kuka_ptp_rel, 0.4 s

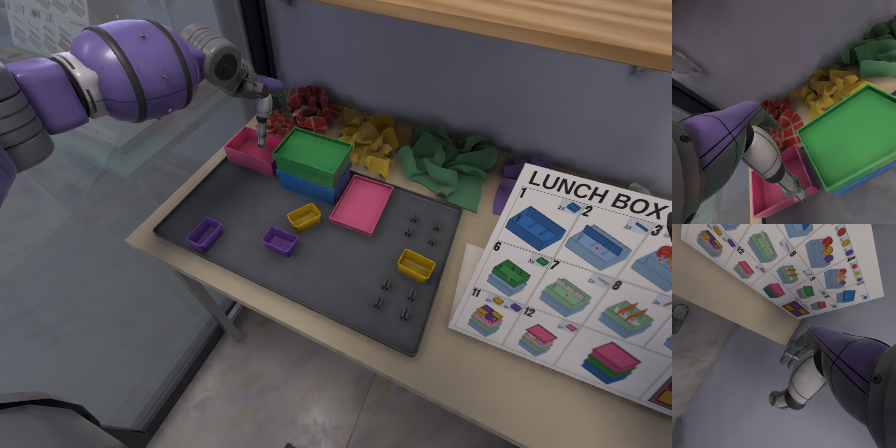R joints -12 147 23 132 114 -79 71, 261 -272 282, -79 -26 -55, 60 -48 -64, 46, tips 15 16 124, 21 78 125, 4 78 125, -12 79 122. L joints 87 58 -76 72 70 -43 17, 612 387 128, 0 0 -100, -100 2 0, 65, tips 15 8 124, 15 -102 125, 6 -43 74, -10 -40 66. Torso joints 467. Base. Head 24 54. Camera 136 30 566, 54 24 -81, 41 -91 0

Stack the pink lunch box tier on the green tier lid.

R: PTP_REL {A1 0.10, A2 -0.02, A3 0.00, A4 0.06, A5 0.02, A6 -0.02, A7 0.01}
R: GRIP(46.1)
L: PTP_REL {A1 -3.15, A2 -4.97, A3 3.48, A4 -20.38, A5 15.97, A6 4.26, A7 -24.98}
L: GRIP(65.7)
